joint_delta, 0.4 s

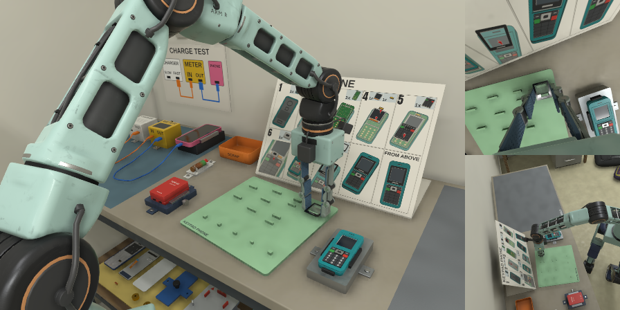R joints 40 45 -26 85 22 55 -13, 335 -475 32, 0 1 -100, -86 -51 0, 37. Torso joints 281. Camera -275 -157 493, 88 -19 -43, -26 -96 -9

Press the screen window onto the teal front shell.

R503460491513484524486496
